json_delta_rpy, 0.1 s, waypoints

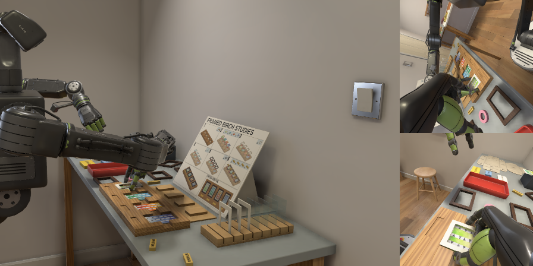R 399 175 31, -43 -3 -90, -1 100 -2, 40, tips 15 9 125, 15 85 126, 6 43 69, -10 41 60, -22 41 55. L 318 334 171, 44 -3 -90, 8 100 1, 64, tips 15 7 124, 15 -100 125, 6 -44 75, -10 -40 66, -22 -39 59. Base. Camera 19 -1223 461, 42 89 -16, 91 -42 3

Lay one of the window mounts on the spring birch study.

{"right": {"position": {"x": 0.1, "y": -0.5, "z": -0.3}, "rotation": {"roll": -0.2, "pitch": 0.0, "yaw": 0.0}, "grip": 0.27, "thumb": {"thumb_x": 0.2, "thumb_y": 3.6, "thumb_z": 0.0}, "index": {"index_x": 0.4, "index_y": -2.8, "index_z": 0.1}, "middle": {"middle_x": 0.0, "middle_y": 0.0, "middle_z": -0.1}, "ring": {"ring_x": -0.1, "ring_y": 0.1, "ring_z": -0.3}, "little": {"little_x": 0.3, "little_y": 0.0, "little_z": 0.0}}, "left": {"position": {"x": -0.1, "y": 0.0, "z": 0.0}, "thumb": {"thumb_x": 0.0, "thumb_y": 0.1, "thumb_z": 0.0}, "middle": {"middle_x": -0.2, "middle_y": 0.0, "middle_z": 0.4}, "ring": {"ring_x": 0.0, "ring_y": 0.0, "ring_z": 0.1}, "little": {"little_x": 0.2, "little_y": 0.0, "little_z": -0.2}}, "base": {"forward": -0.6, "left": 0.3, "turn_left": 0.0}}
